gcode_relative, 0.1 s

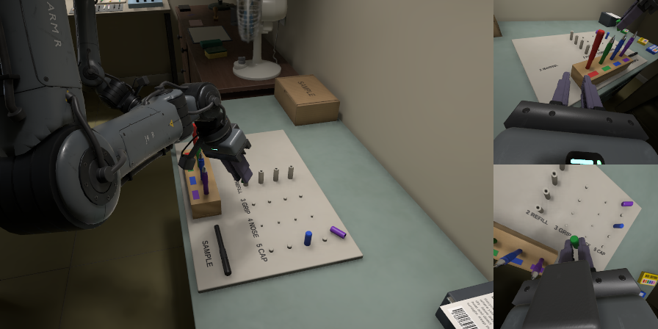R 294 -112 916, 41 4 -91, 65 -71 26, 14. L 153 173 878, 77 -55 -34, -58 -81 0, 25. Base. Camera 175 -724 1409, 17 78 -60, 98 -20 0

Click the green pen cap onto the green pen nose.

T1 G91 G1 X-12.9 Y20.0 Z9.1 A4.2 B-2.7 C-0.9 S0.0
